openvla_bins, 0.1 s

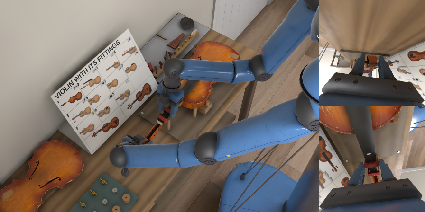R 31 19 1735, -8 68 73, 80 48 -36, 44. L -57 137 1696, 32 -14 94, -85 -47 22, 39. Base. Camera 2378, -2 -57 -82

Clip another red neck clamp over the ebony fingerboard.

129 123 123 128 128 127 120 128 128 128 128 128 128 2 128 128 128
